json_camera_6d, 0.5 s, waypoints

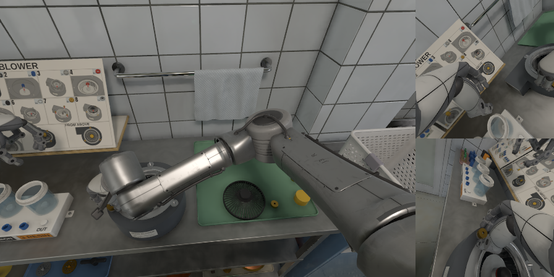R -290 199 589, 0 73 68, -90 -29 32, 30, tips 15 27 135, 26 74 135, 7 74 135, -11 44 71. L -476 39 520, 0 73 69, -25 67 -70, 40, tips 14 -22 134, 25 -79 135, 7 -79 135, -11 -43 71. Base. Camera 665, 0 -73 -69
{"right": {"position": [-0.290, 0.199, 0.589], "rotation": [-0.431, 0.614, -0.661, -0.902, -0.294, 0.315], "gripper": 0.030, "thumb": [0.015, 0.027, 0.135], "index": [0.026, 0.074, 0.135], "middle": [0.007, 0.074, 0.135], "ring": [-0.011, 0.044, 0.071]}, "left": {"position": [-0.476, 0.039, 0.520], "rotation": [0.967, 0.176, -0.184, -0.254, 0.665, -0.702], "gripper": 0.040, "thumb": [0.014, -0.022, 0.134], "index": [0.025, -0.079, 0.135], "middle": [0.007, -0.079, 0.135], "ring": [-0.011, -0.043, 0.071]}, "base": [0.000, 0.000, 0.000]}

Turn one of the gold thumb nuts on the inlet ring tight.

{"right": {"position": [-0.291, 0.198, 0.591], "rotation": [0.302, 0.649, -0.698, -0.953, 0.208, -0.219], "gripper": 0.020, "thumb": [0.016, 0.034, 0.134], "index": [0.026, 0.069, 0.135], "middle": [0.007, 0.068, 0.135], "ring": [-0.011, 0.044, 0.071]}, "left": {"position": [-0.476, 0.039, 0.520], "rotation": [0.967, 0.176, -0.183, -0.254, 0.665, -0.702], "gripper": 0.041, "thumb": [0.014, -0.022, 0.134], "index": [0.025, -0.079, 0.135], "middle": [0.007, -0.079, 0.135], "ring": [-0.011, -0.044, 0.071]}, "base": [0.000, 0.000, 0.000]}
